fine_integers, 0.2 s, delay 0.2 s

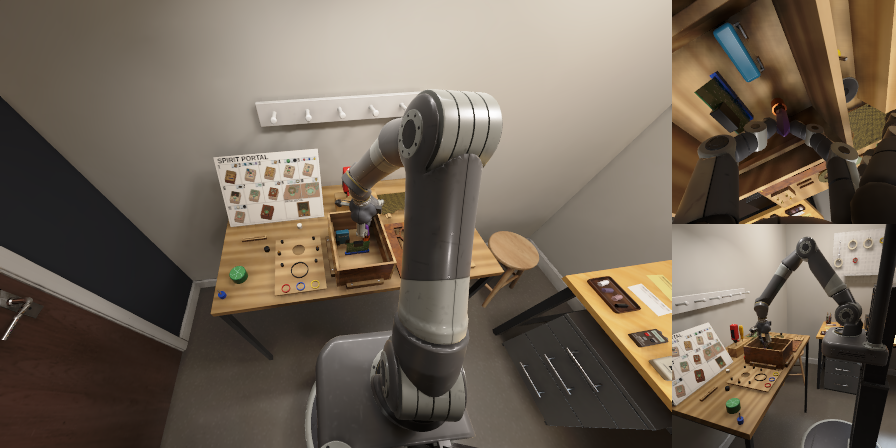R 588 -24 97, 12 -20 -97, 88 -42 19, 15, tips 0 -21 175, 30 126 155, 0 17 176, -30 123 159. Base. Head -5 50. Camera 16 150 822, 63 -6 -77, -9 -100 0
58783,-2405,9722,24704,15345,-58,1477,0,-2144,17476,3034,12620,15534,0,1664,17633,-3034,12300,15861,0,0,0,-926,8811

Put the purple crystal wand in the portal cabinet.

58927,-2400,9031,24899,15536,-604,0,0,-1987,17368,3034,12645,15510,0,1430,17564,-3034,12418,15841,2,0,3,-943,8807
